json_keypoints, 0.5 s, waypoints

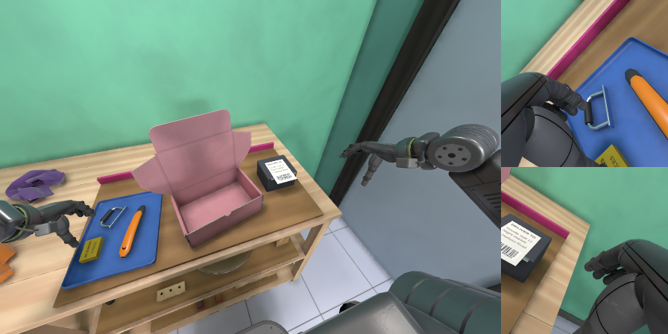R 369 -419 201, 20 19 -96, 98 -8 19, 81, tips 13 -10 103, 18 89 104, 3 90 105, -11 90 102, -24 88 86. L 474 295 127, -1 -1 -100, -99 12 0, 69, tips 13 0 106, 18 -81 106, 3 -84 105, -10 -83 102, -24 -83 88. Base. Camera 130 -28 525, 70 -25 -67, -33 -94 0
{"right": {"points": [345.2, -441.4, 316.3, 319.9, -415.0, 191.4, 418.4, -423.0, 210.2], "thumb": [12.5, -10.4, 103.3], "index": [17.8, 89.0, 104.3], "middle": [3.3, 89.7, 105.3], "ring": [-10.5, 89.9, 102.2], "little": [-23.7, 87.9, 85.7]}, "left": {"points": [474.9, 295.7, 246.8, 429.8, 300.2, 127.0, 518.6, 289.7, 126.6], "thumb": [12.8, -0.3, 105.6], "index": [17.6, -80.6, 106.0], "middle": [3.4, -83.9, 105.2], "ring": [-10.4, -83.4, 102.1], "little": [-23.6, -82.6, 88.2]}, "base": [0.0, 0.0, 0.000]}

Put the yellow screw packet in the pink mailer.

{"right": {"points": [359.4, -395.7, 234.0, 397.3, -314.9, 139.3, 474.7, -353.4, 190.8], "ring": [-10.6, 89.9, 102.2]}, "left": {"points": [474.7, 325.9, 200.9, 427.5, 326.1, 81.0, 521.1, 326.3, 80.7], "thumb": [12.8, 3.8, 104.9], "index": [17.6, -82.1, 105.0], "middle": [3.4, -82.0, 105.2], "ring": [-10.5, -83.6, 102.2], "little": [-23.7, -83.6, 88.0]}, "base": [-0.2, -0.2, 0.000]}
